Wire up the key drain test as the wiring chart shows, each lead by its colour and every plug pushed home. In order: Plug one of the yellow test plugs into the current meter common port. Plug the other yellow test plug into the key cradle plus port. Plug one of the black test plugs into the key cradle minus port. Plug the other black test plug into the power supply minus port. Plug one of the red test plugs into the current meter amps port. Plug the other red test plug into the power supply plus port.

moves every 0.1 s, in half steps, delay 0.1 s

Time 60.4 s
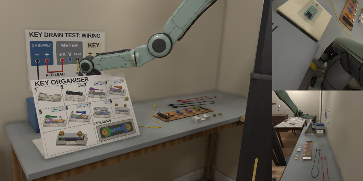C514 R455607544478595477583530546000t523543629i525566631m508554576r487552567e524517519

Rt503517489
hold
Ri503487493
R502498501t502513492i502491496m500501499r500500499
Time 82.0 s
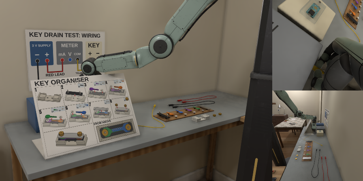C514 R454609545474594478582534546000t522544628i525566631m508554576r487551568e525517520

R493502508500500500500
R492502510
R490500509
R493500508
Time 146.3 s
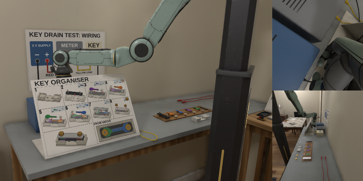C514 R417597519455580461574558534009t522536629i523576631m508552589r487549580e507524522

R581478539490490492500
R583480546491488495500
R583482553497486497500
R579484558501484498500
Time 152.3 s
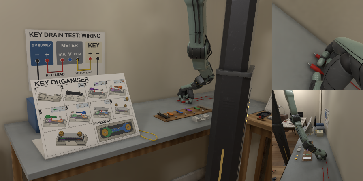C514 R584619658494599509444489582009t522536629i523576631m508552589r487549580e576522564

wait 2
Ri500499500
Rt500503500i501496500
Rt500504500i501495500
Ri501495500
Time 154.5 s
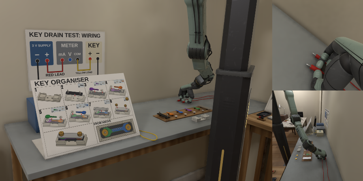C514 R584617658494599509444489582000t522543628i525566631m508553578r487550571e575523562

R493464495498502499500m500500498r500501498
R485450488
R472446479496502500500r500501498
R457448471492502499500
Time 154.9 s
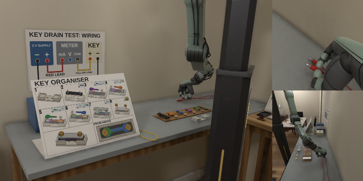C514 R582608656494600508445490583000t522543628i525566631m508554576r487551568e570528554

R444452468490502498500
R428462464488502498500
R413472463486504497500
R403486468487504495500
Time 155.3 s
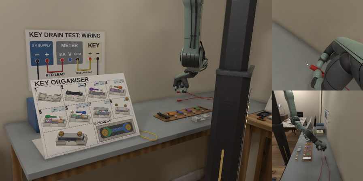C514 R569599648497600500447498585000t522543628i525566631m508554576r487551567e561532543

R399498473489502496500
R398510476488502498500
R400516477488504498500
R402518476489504496500
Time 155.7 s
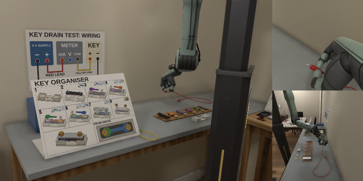C514 R546599641500600491449508586000t522543628i525566631m508554576r487551567e555533538

R404518470489506496500
R409514459486508497500
R415506447485510499500
R427494434485514501500
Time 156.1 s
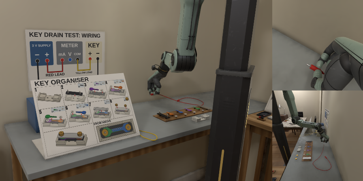C514 R525602633503598481455519587000t522543628i525566631m508554576r487551567e552534534

R439484424484516503500
R450476417484518503500
R458472414484520503500
R460472412485520501500
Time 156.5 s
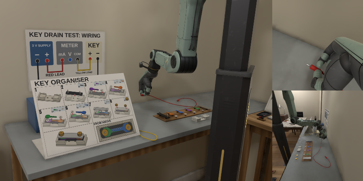C514 R512598615500595470466528590000t522543628i525566631m508554576r487551567e553535523

R463472411485520499500
R461472411485522499500
R457474411486524497500
R451478413487524495500
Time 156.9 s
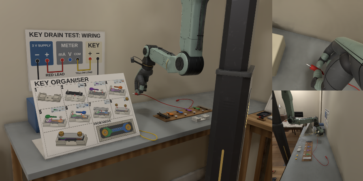C514 R502591592494592461485538591000t522543628i525566631m508554576r487551567e557535514

R446484416486524492500
R443488419486526491500
R439490424487526489500
R436494427487526489500
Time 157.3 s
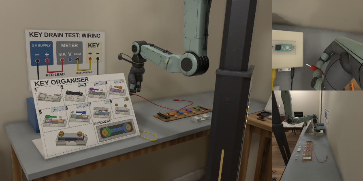C514 R491588576492589455504545589000t522543628i525566631m508554576r487551567e559535515

R434498430487526489500
R432500432487526489500
R431502433487528489500
R432506436488528487500
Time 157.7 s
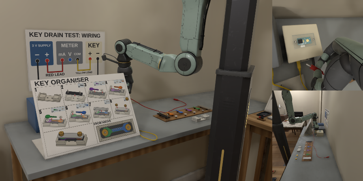C514 R476588560490586451527550582000t522543628i525566631m508554576r487551567e551535521

R433508440490526488500
R432510442491526490500
R433512445493528491500
R436516448495528490500
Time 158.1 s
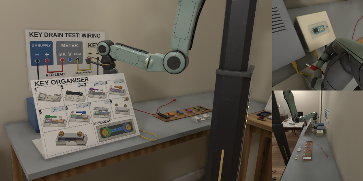C514 R462590546487585448548551571000t522543628i525566631m508554576r487551567e537533525

R439518451499528491500
R446520456504526491500
R452522463507524492500
R457524467512524492500
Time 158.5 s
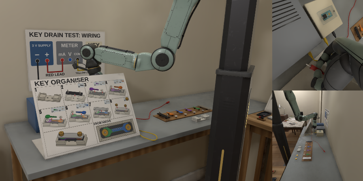C514 R447595535483587454567544559000t522543628i525566631m508554576r487551567e524530525

R462524471514522490500
R468524477516518491500
R475524482516516491500
R482522487515514493500
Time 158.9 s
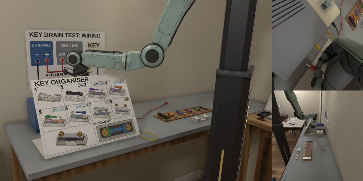C514 R441601530484593466578533553000t522543628i525566631m508554576r487551567e512526522

R485520490515512493500
R488518493514510492500
R489516496511510493500
R493514497510508495500
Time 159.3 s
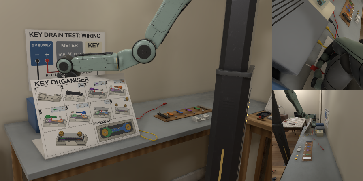C514 R438605529487597478584522549000t522543628i525566631m508554576r487551567e504522520

R494512498510506495500
R494512500508504495500
R496512500506504496500
hold
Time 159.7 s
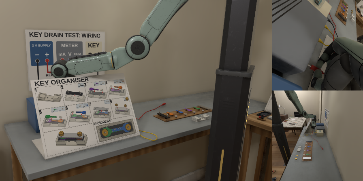C514 R436609529490598486587516547000t522543628i525566631m508554576r487551567e498518519

hold
hold
hold
R499500504
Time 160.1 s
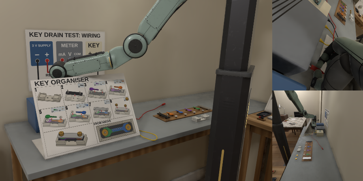C514 R436609529490599486587515546000t522543628i525566631m508554576r487551567e497518519

R495500507
R495498509
R496498509
R496498509
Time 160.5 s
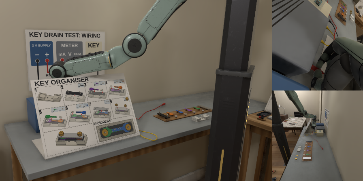C514 R435609530490599486587515546000t522543628i525566631m508554576r487551567e496517520

R494500511
R493502508
R493502508
R493502508
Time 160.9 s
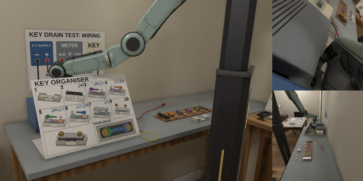C514 R434609532490599486587515546000t522543628i525566631m508554576r487551567e494516521

R495504509
hold
hold
R495502507t505522488i505477483
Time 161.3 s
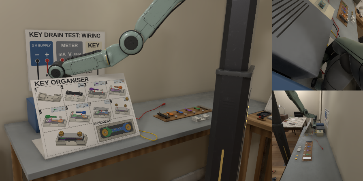C514 R433609533490599486587515546000t521543628i525566631m508554576r487551567e493515521

R492502510
R491502514
R488500515
R488500515
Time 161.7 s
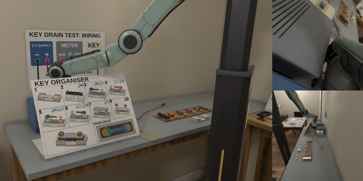C514 R433610534490599487587515546000t521543628i525566631m508554576r487551567e491514522

R489500513
R489498513
R488498515
hold
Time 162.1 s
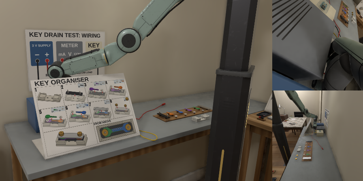C514 R432610535490599487587515546000t520544628i525566631m508554576r487551567e490513522

hold
R495498507500498500500
R500498500
R501500496
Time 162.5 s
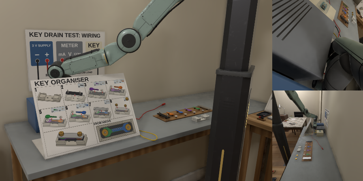C514 R432610535490599487587515547000t520543628i525566631m508554576r487551567e492514521

R501500496
Rt505522487i505477484
R501500498
hold
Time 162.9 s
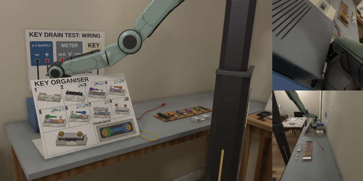C514 R432610535490599487587515547000t521543628i525566631m508554576r487551567e492514521

hold
Rt502512495i503488493
R500500500t501500500i500499500
Rt500499500i499500500
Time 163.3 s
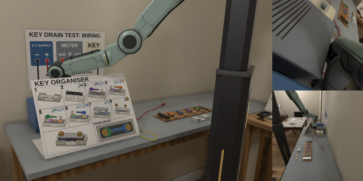C514 R433610534490599487587515547000t522543628i527566632m508554576r487551567e492514521

Ri497501500
R499502502t499499499i499501499
Ri500501499
Rt500495500i499505499m500500501r500500501
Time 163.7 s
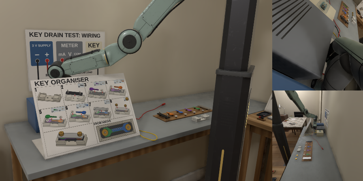C514 R432610535490599487587515547000t521541628i525568632m508554576r487551567e492514521

Rt501491501i499511499m500499506r500498506
Rt501492501i499508499m500500507
Rt501497501m500500507r500499506
R500496500t501502500m500500507r500499507
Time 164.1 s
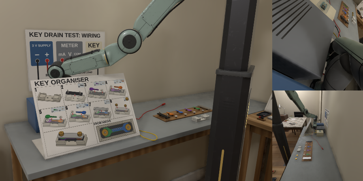C514 R432610535490599487587515547013t522533629i524577630m508553582r487549573e492514521

R502490501i500499500m500499506
R504484501t500502500r500499504
R503478503m500500502r500500502
R506472502499500504500t500501500
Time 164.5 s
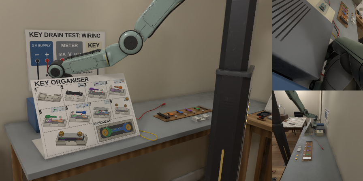C514 R433607535490599487587515547010t522536629i524576630m508552589r487548579e494516522

R508468501493502506500
R513466500490502509500
R516470502489502513500
R522476504488502515500
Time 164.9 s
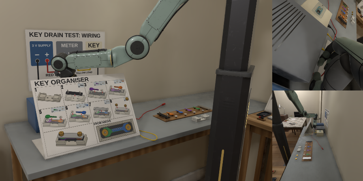C514 R435599535483597481586524544009t522537629i524576630m508552589r487549580e505523523

R527478508485502516500
R533478515485504518500
R542476520484508520500
R553476531485512522500
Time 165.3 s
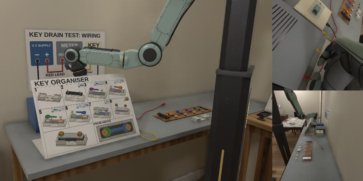C514 R442593538469591471583541537009t522537629i524576630m508552589r487549580e521529525

R564476546488514521500
R571478557491516518500
R570484563497518514500
R572488565501520509500
